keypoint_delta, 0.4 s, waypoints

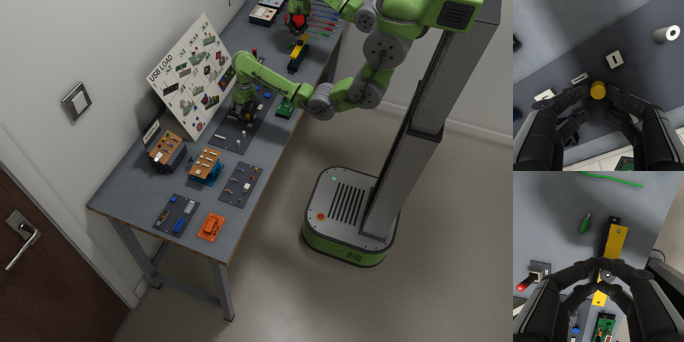R 171 1011 1466, 0 100 0, 99 0 -16, 0, tips 18 -7 146, 18 6 146, -18 5 146, -18 -8 146. L -54 1125 1091, -3 100 4, -80 0 -60, 17, tips 19 15 147, 18 -18 147, -18 -15 147, -18 17 146. Base. Camera 1997, 0 81 58, 100 1 0

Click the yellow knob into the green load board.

R500500500500500500500500500t500503499i500496498m500497498r500503499 L499500500497501497504501502t500501500i500499500m500508500r500494500 B500500500
